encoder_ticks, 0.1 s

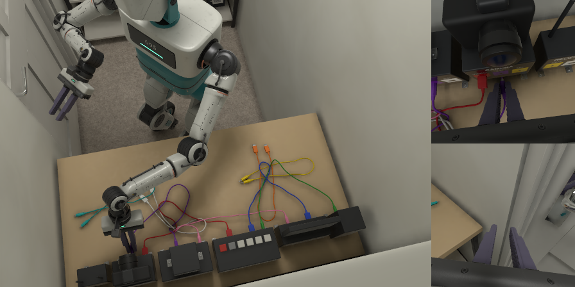R joints 29 44 -49 141 -1 -93 64, 488 -202 949, 86 -7 -50, -8 -100 0, 28. L joints 62 15 -37 53 15 -91 63, 690 321 869, 32 35 -88, 75 -67 0, 11. Torso joints 343. Base. Camera 688 590 2255, -33 -18 -93, -59 81 5
2374,2553,1495,3655,2033,993,2778,28,2756,2222,1624,2654,2216,1007,2770,11,343,0,0,2048

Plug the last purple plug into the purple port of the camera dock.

2374,2553,1495,3655,2032,993,2778,28,2766,2220,1625,2629,2214,1022,2765,0,343,0,0,2048
